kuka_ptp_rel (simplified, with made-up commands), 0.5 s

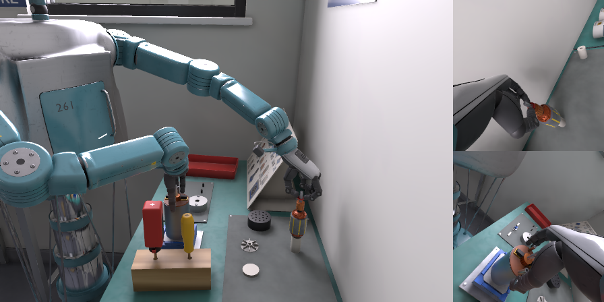R joints 57 11 -73 82 83 -69 -54, 370 62 160, -1 1 -100, -39 92 1, 80, tips 15 -1 124, 24 94 125, 7 95 125. L joints 78 16 -97 38 70 -39 33, 684 200 169, 0 0 -100, -100 4 0, 5, tips 18 -32 107, 18 -60 108, 7 -45 63. Torso joints 434. Base. Camera 832 -574 619, -40 83 -38, 90 44 1

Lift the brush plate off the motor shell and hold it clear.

R: PTP_REL {A1 -0.05, A2 0.02, A3 -0.01, A4 -0.01, A5 -0.01, A6 0.04, A7 -0.05}
R: GRIP(78.2)
R: SET_thumb({thumb_x 0.0, thumb_y 3.7, thumb_z 0.0})
R: SET_index({index_x 0.0, index_y -2.6, index_z 0.0})
R: SET_middle({middle_x 0.0, middle_y -2.3, middle_z 0.4})
L: PTP_REL {A1 -0.98, A2 -0.95, A3 0.36, A4 -1.96, A5 0.23, A6 0.87, A7 -1.03}
L: GRIP(0.0)
L: SET_thumb({thumb_x -0.7, thumb_y 1.3, thumb_z 0.5})
L: SET_index({index_x -0.1, index_y -1.4, index_z 0.3})
